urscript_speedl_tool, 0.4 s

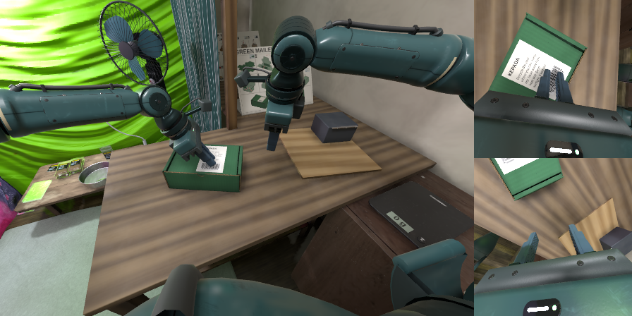R 90 254 375, 2 96 27, 22 -27 94, 60. L -76 341 382, 48 87 11, 20 1 -98, 12. Base. Head -14 41. Camera 436, 0 66 75, 100 0 0

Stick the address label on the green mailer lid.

speedl(in_tool([-0.003, 0.003, 0.000, 0.02, 0.00, 0.01]), a=5) # right
rq_move(116) # right
speedl(in_tool([-0.015, 0.007, 0.025, 0.00, 0.00, 0.00]), a=5) # left
rq_move(227) # left
set_base([0.000, 0.000, 0.000])
set_head([0.00, 0.00])
